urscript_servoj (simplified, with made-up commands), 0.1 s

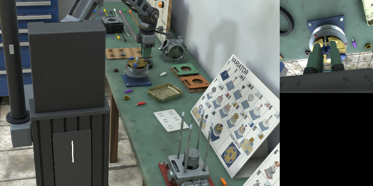R joints 57 32 97 0 51 -147, 320 -403 138, -1 1 -100, -100 0 1, 17. Torso joints 483. Base. Camera -1361 121 946, 83 -25 -50, -26 -96 6
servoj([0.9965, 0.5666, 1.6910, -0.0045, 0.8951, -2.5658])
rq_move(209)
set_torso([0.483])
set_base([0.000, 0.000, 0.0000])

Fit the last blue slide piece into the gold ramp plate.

servoj([0.9994, 0.5686, 1.6912, 0.0021, 0.8928, -2.5753])
rq_move(255)
set_base([0.000, 0.000, 0.0003])
